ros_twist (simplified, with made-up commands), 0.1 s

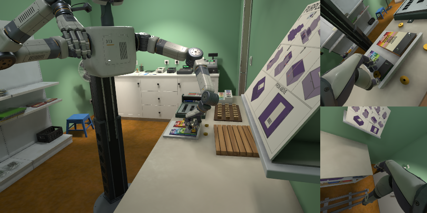R 456 -326 524, 0 0 -100, 100 0 0, 96, tips 15 -12 123, 21 106 124, 4 106 125, -13 107 122, -28 104 102. L 458 265 63, 0 1 -100, 97 24 0, 25, tips 15 -27 124, 24 -67 125, 6 -67 124, -11 -43 56, -22 -42 51. Base. Camera 1233 -605 559, -74 60 -29, 64 77 -5

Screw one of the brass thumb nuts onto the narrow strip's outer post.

right_twist: {linear: {x: 0.000, y: 0.000, z: 0.000}, angular: {x: 0.00, y: 0.00, z: 0.00}}
right_gripper: {position: 0.096}
right_thumb: {thumb_x: 0.000, thumb_y: 0.000, thumb_z: 0.000}
right_index: {index_x: 0.000, index_y: 0.000, index_z: 0.000}
right_middle: {middle_x: 0.000, middle_y: 0.000, middle_z: 0.000}
right_ring: {ring_x: 0.000, ring_y: 0.000, ring_z: 0.000}
right_little: {little_x: 0.000, little_y: 0.000, little_z: 0.000}
left_twist: {linear: {x: -0.006, y: 0.000, z: 0.003}, angular: {x: -0.05, y: -0.06, z: 2.26}}
left_gripper: {position: 0.027}
left_thumb: {thumb_x: -0.003, thumb_y: 0.021, thumb_z: 0.000}
left_index: {index_x: 0.001, index_y: -0.012, index_z: 0.001}
left_middle: {middle_x: 0.000, middle_y: -0.013, middle_z: 0.005}
left_ring: {ring_x: 0.002, ring_y: 0.013, ring_z: 0.021}
left_little: {little_x: -0.004, little_y: 0.010, little_z: 0.011}
cmd_vel: {linear: {x: 0.000, y: 0.000}, angular: {z: 0.00}}
